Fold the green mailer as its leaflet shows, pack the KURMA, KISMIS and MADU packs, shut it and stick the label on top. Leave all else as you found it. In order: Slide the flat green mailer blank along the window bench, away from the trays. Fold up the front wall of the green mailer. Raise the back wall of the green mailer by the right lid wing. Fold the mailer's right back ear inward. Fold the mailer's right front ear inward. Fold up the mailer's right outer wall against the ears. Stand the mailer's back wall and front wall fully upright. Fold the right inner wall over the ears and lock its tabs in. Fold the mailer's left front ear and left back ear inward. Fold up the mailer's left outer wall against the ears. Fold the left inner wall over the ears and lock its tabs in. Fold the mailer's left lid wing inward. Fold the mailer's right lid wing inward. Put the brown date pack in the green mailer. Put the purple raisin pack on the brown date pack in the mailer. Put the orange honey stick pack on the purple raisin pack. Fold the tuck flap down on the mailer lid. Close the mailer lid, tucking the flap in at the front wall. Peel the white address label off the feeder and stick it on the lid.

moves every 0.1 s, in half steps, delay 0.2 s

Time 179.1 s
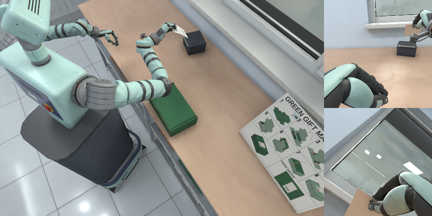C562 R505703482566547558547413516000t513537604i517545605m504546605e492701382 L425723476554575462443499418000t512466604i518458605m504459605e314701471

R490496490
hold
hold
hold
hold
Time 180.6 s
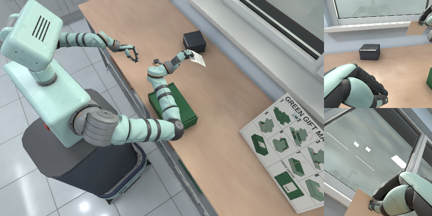C562 R529700423574547549549413508000t513537604i517545605m504546605e503702326 L458723440543575451426499433000t512466604i518458605m504459605e349701461

B480466446
B484473458
B489482471
B495491486
hold
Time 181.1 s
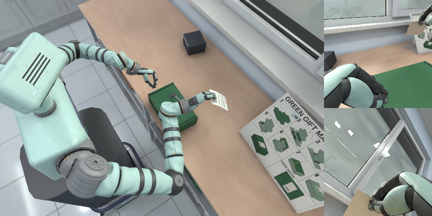C562 R547700366583546531550413497000t513537604i518545605m504546606e500702279 L482723398531576442413499451000t512466604i518458605m504459605e380701444

hold
hold
hold
hold
hold
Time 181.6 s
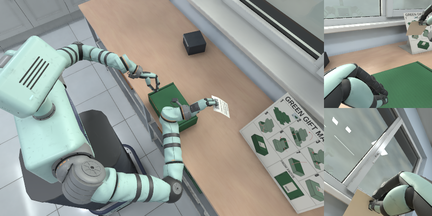C562 R548700362584547529550413496000t513537604i518545605m504546606e499702274 L483723395530575441412499453000t512466604i518458605m504459605e383701442

hold
hold
R463506509500488500500 L510498500510512500500
R427516515500476500500 L520498500518524501500
R418518517500472500500e493508483 L524496500522528500500
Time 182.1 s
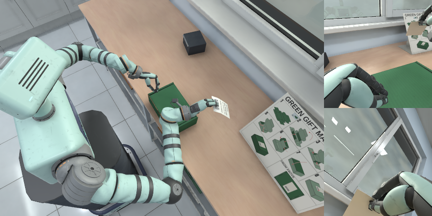C562 R548700361584547529550413496000t513537604i518545605m504546606e499702274 L483723395530575441412499453000t512466604i518458605m504459605e383701442

R418516519500472500500e496504487 L524498500522528500500
R418516519500472500500e496504489 L523498502523528502500
R414516519498470500500e497504492 L523498502522528500500
R414516519498470500500e497502496 L522500500522528496500
R416514519498472498500e498502498 L522498500521528494500
